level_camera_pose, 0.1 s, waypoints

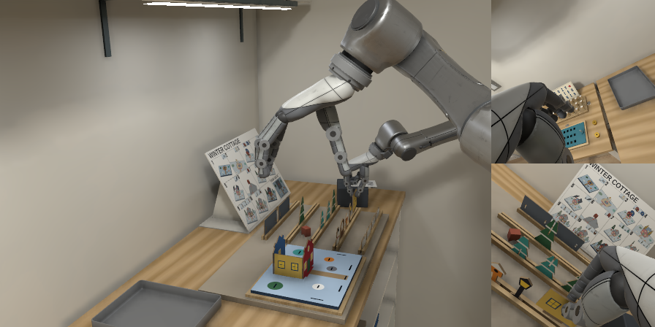R 345 553 1564, -3 100 0, -93 -3 36, 0, tips 17 43 134, 18 58 135, 7 47 76, -11 43 68. L 85 216 741, 0 100 0, 99 0 -13, 104, tips 9 10 133, 25 -112 135, 6 -113 135, -11 -113 131. Base. Camera 1465, -1 27 96, 100 3 0
R586638641497600500407497536000t500500500i500500500m500500500r500500500 L521554435500600500599500487104t500500500i500500500m500500500r500500500 B500500500

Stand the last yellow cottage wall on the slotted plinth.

R586632641497600500404497528001t500504499i500495498m500500498r500500498 B500501500
